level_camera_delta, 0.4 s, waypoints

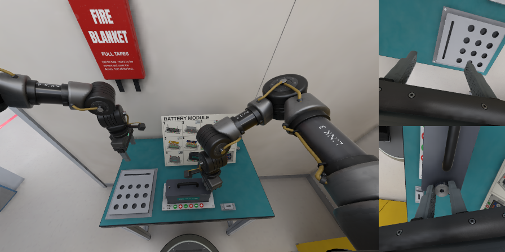R 76 595 237, 0 100 0, -42 0 91, 23. L -273 516 360, 0 100 0, 4 0 -100, 84. Base. Head -2 45. Camera 710, 0 70 71, 100 0 0

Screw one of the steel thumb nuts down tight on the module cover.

R500499500500602500492 L500500500500500500500 B500500500
